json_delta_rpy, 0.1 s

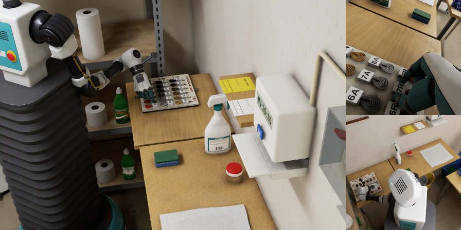R 388 -331 852, 15 -29 -94, -82 -58 5, 9, tips 15 29 124, 15 60 126, 7 45 63, -10 42 56, -22 42 51. Base. Camera -1178 -1364 2092, 70 42 -58, 48 -88 -5

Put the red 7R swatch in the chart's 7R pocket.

{"arm": {"grip": 0.00}}
